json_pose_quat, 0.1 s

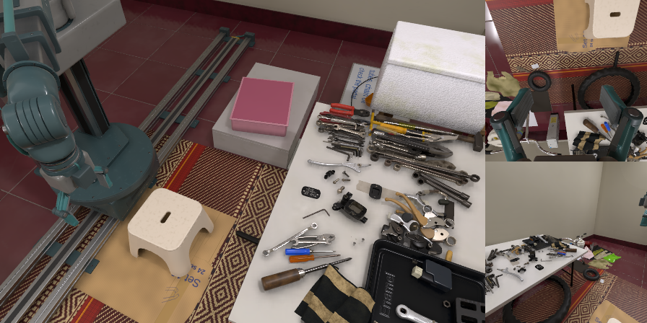R 474 -388 273, 0 0 -100, 4 100 0, 89. Camera 915 -614 850, -25 59 -77, 92 38 -1
{"arm": {"position": [0.474, -0.388, 0.273], "rotation": [0.000, -0.022, -1.000, 0.001], "gripper": 0.089}}

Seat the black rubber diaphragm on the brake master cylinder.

{"arm": {"position": [0.520, -0.349, 0.259], "rotation": [0.000, -0.083, -0.997, 0.001], "gripper": 0.086}}
